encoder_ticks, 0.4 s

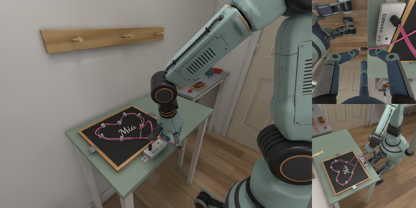R joints -25 -1 130 -25 53 75, 281 62 860, -4 -30 -95, 85 -51 13, 29, tips 0 -22 146, 19 11 146, -20 11 147. Torso joints 129. Base. Camera 50 448 1271, 56 -66 -50, -75 -66 3
1761,2033,3525,1760,2654,2900,29,0,-22,146,19,11,146,-20,11,147,129,0,0,2048

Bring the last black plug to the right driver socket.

1847,1996,3559,1853,2565,3184,29,0,-22,146,20,11,146,-20,11,147,129,0,0,2048
